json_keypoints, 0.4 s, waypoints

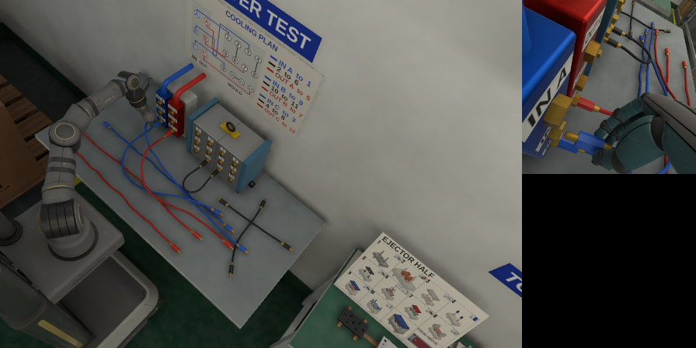R 579 202 118, 30 23 -93, -26 -91 -31, 10, tips 9 24 105, 20 46 106, 4 47 107. Base. Camera -60 -570 1392, 50 19 -84, 61 -77 19
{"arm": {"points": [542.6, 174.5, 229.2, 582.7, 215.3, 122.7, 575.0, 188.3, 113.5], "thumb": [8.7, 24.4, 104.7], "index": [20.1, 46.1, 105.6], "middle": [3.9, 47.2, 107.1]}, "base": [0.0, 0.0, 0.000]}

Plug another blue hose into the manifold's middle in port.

{"arm": {"points": [550.6, 174.2, 228.9, 589.5, 210.7, 121.0, 584.2, 192.5, 114.8], "thumb": [15.0, 50.1, 95.1], "index": [16.6, 31.3, 98.2], "middle": [3.9, 35.9, 101.5]}, "base": [0.2, 0.0, 0.000]}
